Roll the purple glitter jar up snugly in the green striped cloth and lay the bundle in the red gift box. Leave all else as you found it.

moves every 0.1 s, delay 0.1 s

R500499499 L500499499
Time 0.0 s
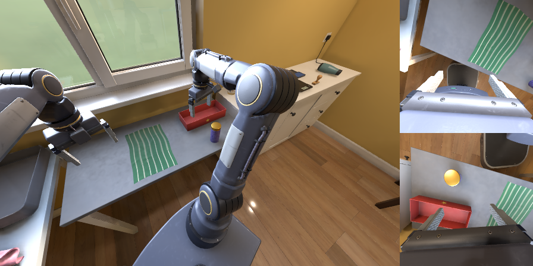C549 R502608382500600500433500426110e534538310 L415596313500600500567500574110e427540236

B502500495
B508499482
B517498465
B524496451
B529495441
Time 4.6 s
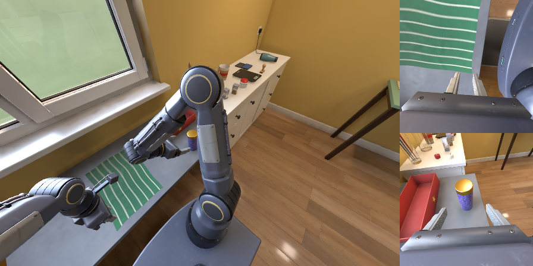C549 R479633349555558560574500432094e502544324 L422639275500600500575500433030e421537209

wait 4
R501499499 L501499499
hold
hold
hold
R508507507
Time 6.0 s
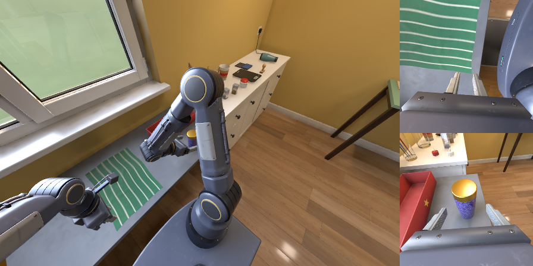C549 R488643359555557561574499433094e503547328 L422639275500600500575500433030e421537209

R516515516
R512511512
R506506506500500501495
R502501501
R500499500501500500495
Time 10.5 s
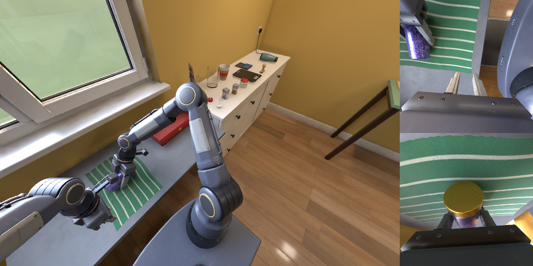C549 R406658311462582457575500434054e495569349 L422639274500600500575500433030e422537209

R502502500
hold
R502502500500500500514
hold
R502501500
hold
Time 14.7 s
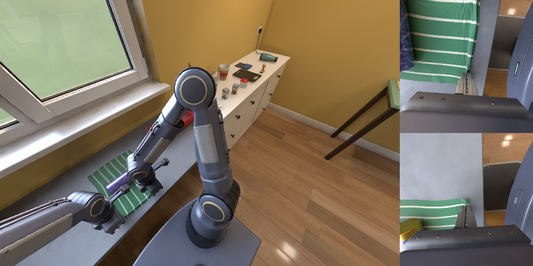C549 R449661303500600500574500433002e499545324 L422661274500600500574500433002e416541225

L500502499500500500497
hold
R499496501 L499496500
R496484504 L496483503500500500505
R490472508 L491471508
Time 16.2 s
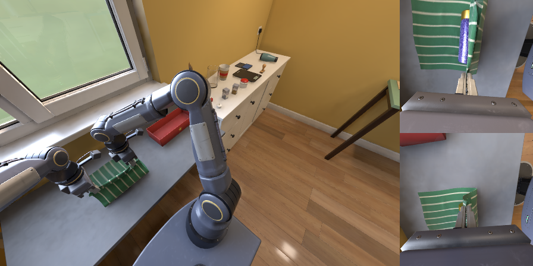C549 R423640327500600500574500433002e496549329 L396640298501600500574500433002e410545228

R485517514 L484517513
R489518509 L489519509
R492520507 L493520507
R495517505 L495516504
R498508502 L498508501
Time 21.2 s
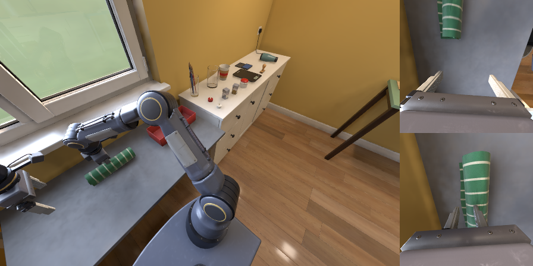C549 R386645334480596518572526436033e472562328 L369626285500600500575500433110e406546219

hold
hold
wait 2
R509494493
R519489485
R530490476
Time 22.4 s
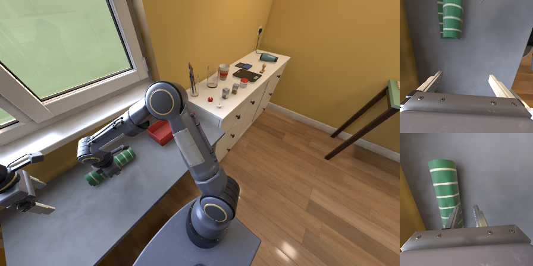C549 R402650322481597517572526435033e480553324 L369626285500600500575500433110e406546219

R482495517
R481495517
R480497518501500501500
R479497518
R479497519503500503500
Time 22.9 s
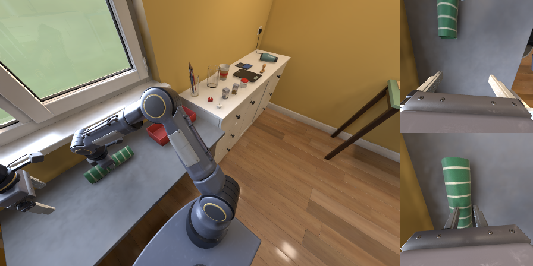C549 R391648331480596518572527436033e475559327 L369626285500600500575500433110e406546219

R479497519504500505500
R479494518505500506500
R480492518505500506500
R479492519505500506500
R479494519505500506500
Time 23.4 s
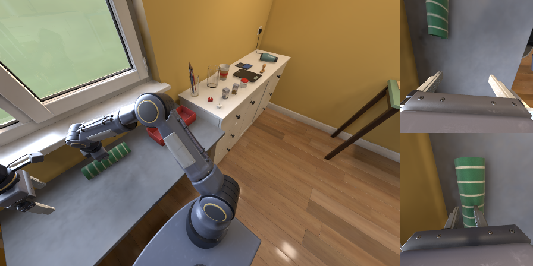C549 R381646341473593524569536438033e470563327 L369626285500600500575500433110e406546219

R479496518505500505500
R481498517504500505500
R488500511
R497501503501500501500
hold
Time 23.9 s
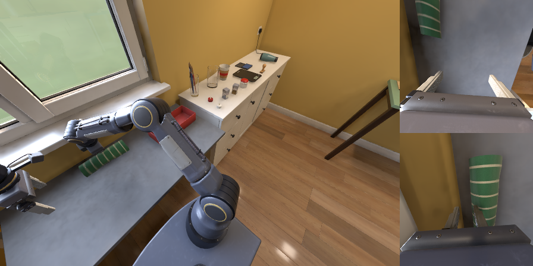C549 R370644350465589531566546441032e465567327 L369626285500600500575500433110e406546219

hold
hold
R506496495497500497540
R511492490494501493540
R516493484491502491540
R518500480490503490540
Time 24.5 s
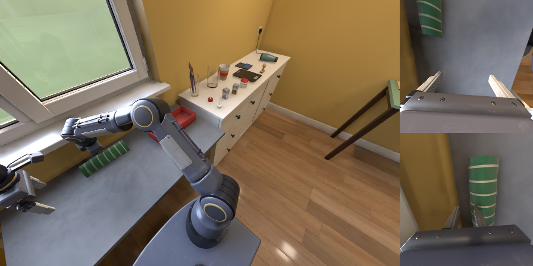C549 R372642348470591527568541439033e466567327 L369626285500600500575500433110e406546219

R515511486494502493540e498506505
R508521493498500497536
R502523499499500499500
R499520502499500500493
R497519503500500500493
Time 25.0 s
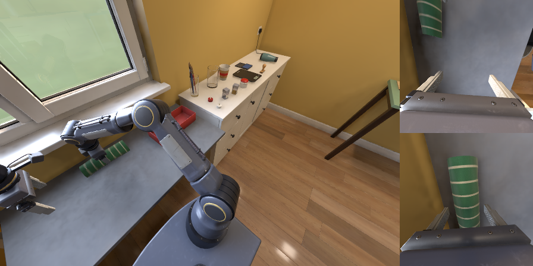C549 R378649342480596519570527434084e464570329 L369626285500600500575500433110e406546219

R497517503
R498511502500500501493
R499503502500500501493
R500499502500500500493
R499499501500500500493
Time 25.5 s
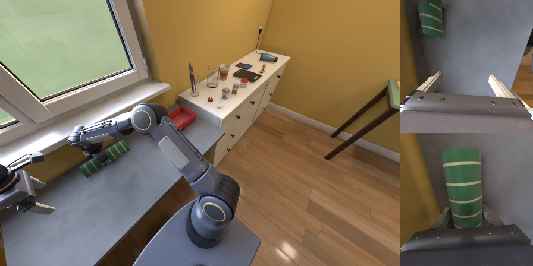C549 R376657344480596519569528434069e462574330 L369626285500600500575500433110e406546219

R500499500500500500493
R500499500500500500493
hold
R501499500500500500493
hold
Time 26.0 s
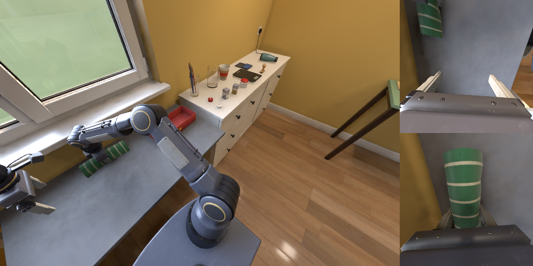C549 R375657344480596519570527434057e462574330 L369626285500600500575500433110e406546219

hold
hold
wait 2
R501499499500500500493
R504492497
R508479493499500499500
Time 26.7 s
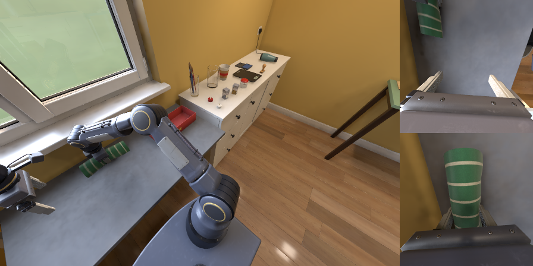C549 R376657344480596519570527434056e462574330 L369626285500600500575500433110e406546219

R513467490
R517460490498499498500
R523463499498499497500
R530472513498499497500
R536481525497499497500
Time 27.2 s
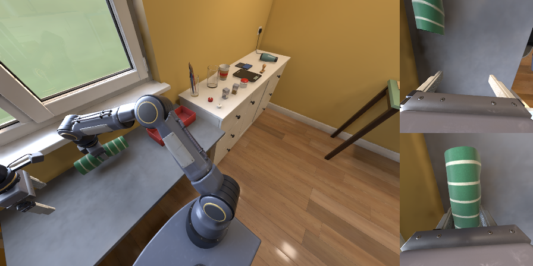C549 R383641341483597516571523434056e469565329 L369626285500600500575500433110e406546219

R539487534497499497500
R539491537497499497500
R538492537498499497500
R539492537498499497500
R540493536498499497500
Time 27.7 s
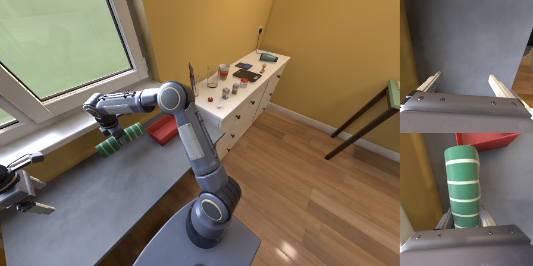C549 R403634359488599511573516434056e486559336 L369626285500600500575500433110e406546219

R541495536498499498500e526501513
R541497535498499498500e525502513
R541498534498499497500
R542499535498500497500
R543500534498500497500
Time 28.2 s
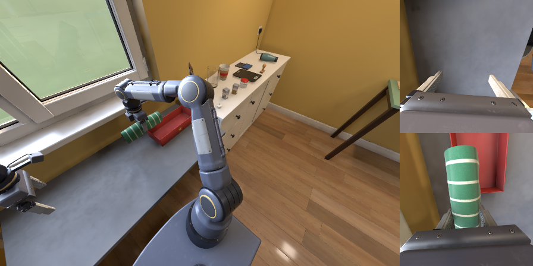C549 R425632378493600506575510435056e500559342 L369626285500600500575500433110e406546219

R543500534498499497500
R541500533498499497500
R541500534498499497500
R538500530498499498500
R531500523498500498500
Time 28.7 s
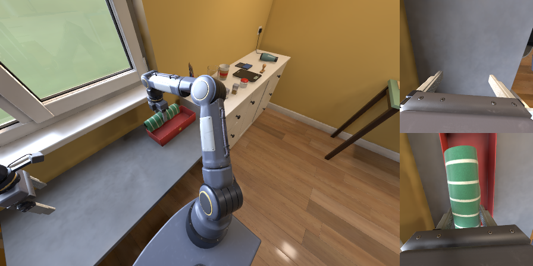C549 R448633397498600502577503436056e509561346 L369626285500600500575500433110e406546219

R518499514
R508499506500500499500
hold
hold
hold
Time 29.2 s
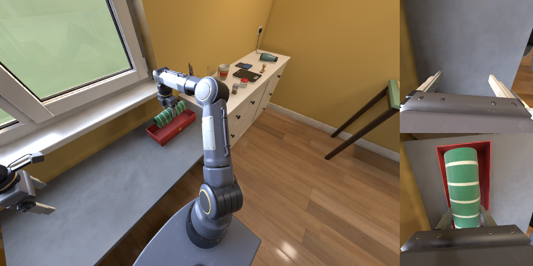C549 R457633404500600500577500436056e511564348 L369626285500600500575500433110e406546219

hold
hold
R500498498
hold
hold
R500498499
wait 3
R500512499
R500526499
R500533499
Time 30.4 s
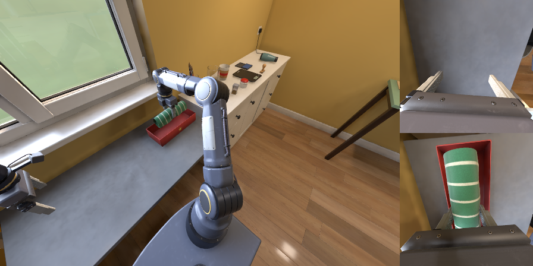C549 R457635404500600500577500436056e511564349 L369626285500600500575500433110e406546219

R501532499
R502527498
R503521497
R505516496
R505512495
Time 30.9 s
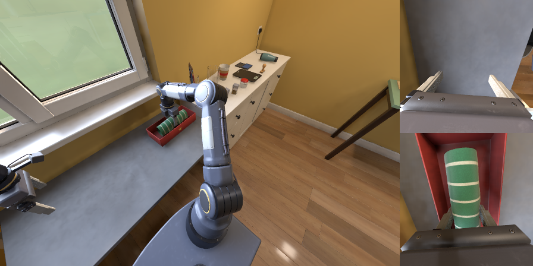C549 R457652404500600500577500436056e511568352 L369626285500600500575500433110e406546219

R503506496
R501500498
hold
hold
hold
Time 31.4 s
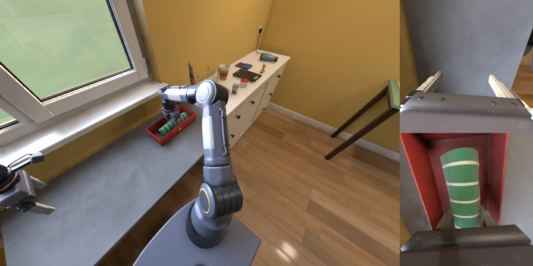C549 R459656402500600500577500436056e512568352 L369626285500600500575500433110e406546219

R500498499500500500515
hold
R500498499
R500496499
R500484499
R501472499
R501464499e505492494
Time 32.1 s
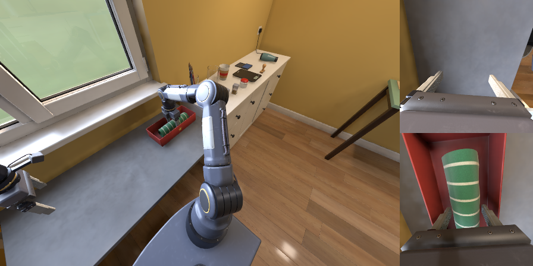C549 R459653402500600500577500436071e512567351 L369626285500600500575500433110e406546219

R502462498
R505459496
R507457493
R509460492
R508468492
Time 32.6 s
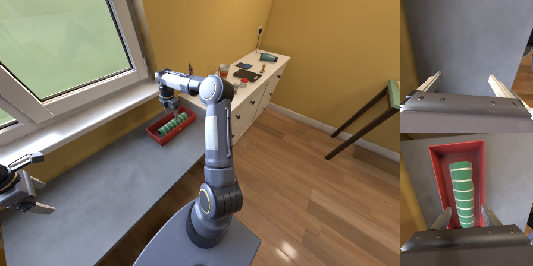C549 R460632401500600500577500436071e515560346 L369626285500600500575500433110e406546219

R505481495
hold
hold
hold
hold
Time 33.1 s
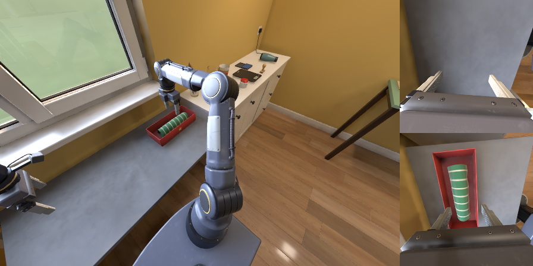C549 R462623399500600500577500436071e517557343 L369626285500600500575500433110e406546219

hold
hold
hold
hold
hold
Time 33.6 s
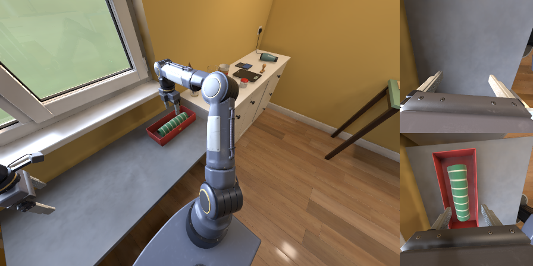C549 R462623399500600500577500436071e517557343 L369626285500600500575500433110e406546219

hold
hold
hold
hold
hold
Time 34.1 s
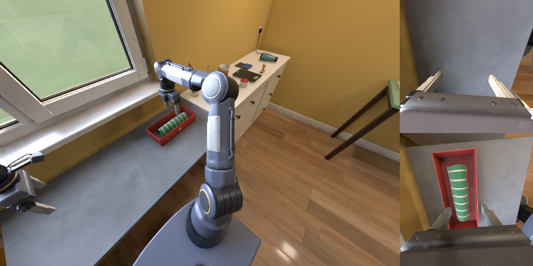C549 R462623399500600500577500436071e517557343 L369626285500600500575500433110e406546219

done
